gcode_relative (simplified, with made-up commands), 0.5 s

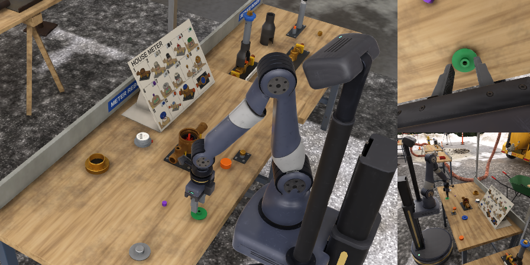R 304 135 48, 1 0 -100, 1 -100 0, 37. Base. Camera -198 1167 1314, 34 -68 -64, -87 -49 6

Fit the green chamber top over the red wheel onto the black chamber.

G91 G1 X-5.9 Y-1.0 Z-21.1 A-0.1 B0.0 C-0.5 S37.5
